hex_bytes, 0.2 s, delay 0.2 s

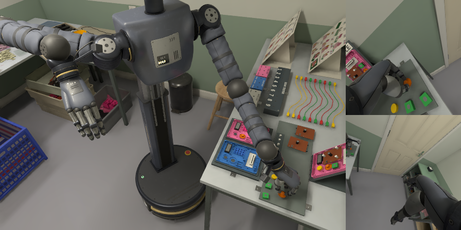R -267 475 503, 0 100 0, 51 0 -86, 96, tips 15 -12 123, 21 106 124, 4 106 125, -13 107 122, -28 104 102. L 374 901 481, 0 100 0, -89 0 46, 4, tips 15 -33 124, 16 -59 125, 7 -44 72, -10 -40 63, -22 -39 58. Base. Camera 1740, -5 68 73, 100 7 0

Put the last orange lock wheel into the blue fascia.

80080080080080080000080080080080080080080080080080080080080080080074B9DC7CC800800800FFF800800800800800800800800800800800800800800800800800800
